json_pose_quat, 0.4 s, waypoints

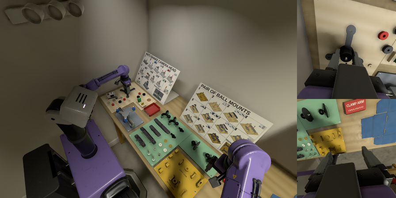R 401 -409 228, 0 0 -100, 0 -100 0, 94. L 497 481 23, 0 0 -100, 0 -100 0, 41. Base. Camera 102 -371 811, 42 57 -70, 79 -61 -2
{"right": {"position": [0.401, -0.409, 0.228], "rotation": [0.000, -1.000, 0.000, 0.000], "gripper": 0.094}, "left": {"position": [0.497, 0.481, 0.023], "rotation": [0.000, 1.000, 0.000, 0.001], "gripper": 0.041}, "base": [0.000, 0.000, 0.000]}

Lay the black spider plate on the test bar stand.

{"left": {"position": [0.495, 0.478, 0.043], "gripper": 0.025}}
